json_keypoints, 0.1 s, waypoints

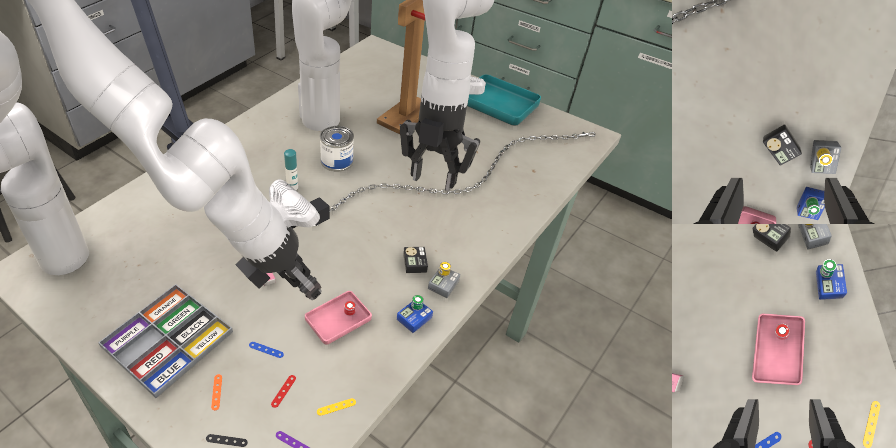R 521 -114 161, 6 39 -92, 100 -8 3, 34. L 505 203 180, 9 -12 -99, 95 31 5, 54. Camera 1003 -485 886, -52 48 -71, 68 74 0
{"right": {"points": [514.4, -161.4, 271.3, 494.1, -112.0, 160.4, 548.4, -116.5, 161.9]}, "left": {"points": [494.8, 217.4, 299.0, 540.5, 214.7, 182.0, 469.8, 191.7, 178.6]}}

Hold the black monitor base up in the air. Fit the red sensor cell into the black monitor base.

{"right": {"points": [514.4, -142.4, 247.9, 494.4, -92.5, 137.2, 548.7, -97.3, 138.7]}, "left": {"points": [498.7, 201.7, 271.0, 543.6, 205.4, 153.7, 477.4, 171.6, 150.9]}}
